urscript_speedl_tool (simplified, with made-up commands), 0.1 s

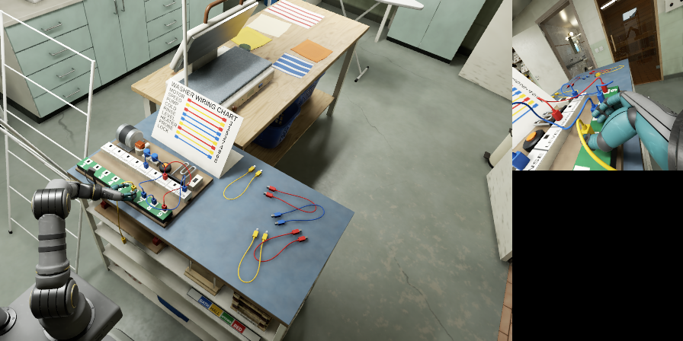R -363 1176 929, 53 41 75, 80 6 -60, 32, tips 13 16 105, 18 61 105, 3 61 105. Base. Camera 2156, 9 73 68, 99 -12 0

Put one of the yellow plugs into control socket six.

speedl(in_tool([0.055, -0.002, -0.134, 0.00, 0.00, 0.00]), a=5)
rq_move(154)
set_thumb([0.000, 0.000, 0.000])
set_index([0.000, 0.000, 0.000])
set_middle([0.000, 0.000, 0.000])
set_base([0.000, 0.000, 0.00])
